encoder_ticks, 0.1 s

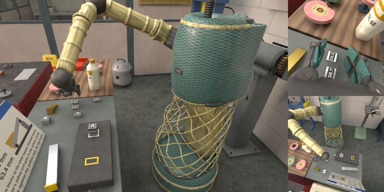R joints 118 19 39 92 104 96 159, 758 -251 85, -19 -69 -70, -97 25 1, 56. Torso joints 586. Camera 835 694 598, -43 -73 -53, -87 50 2
3391,2268,2493,3100,3230,3135,3860,56,586

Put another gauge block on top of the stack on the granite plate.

3382,2283,2489,3105,3221,3110,3869,56,586
